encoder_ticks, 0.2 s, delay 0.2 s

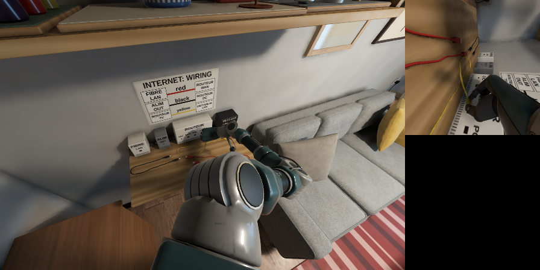R joints -48 27 56 89 109 -47 -130, 205 -620 53, 47 -54 -70, 79 61 6, 2, tips 16 35 124, 17 59 127, 7 45 63, -10 43 56, -22 42 51. Torso joints 830. Base. Head -75 48. Camera 69 -82 690, 17 -64 -74, -97 -26 0
1502,2353,2687,3057,3290,1516,567,2,16,35,124,17,59,127,7,45,63,-10,43,56,-22,42,51,830,0,0,2048,1195,2593

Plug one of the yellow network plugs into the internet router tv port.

1504,2358,2687,3052,3290,1515,568,0,18,48,119,19,43,121,7,45,63,-11,43,55,-21,41,51,830,0,0,2048,1195,2593
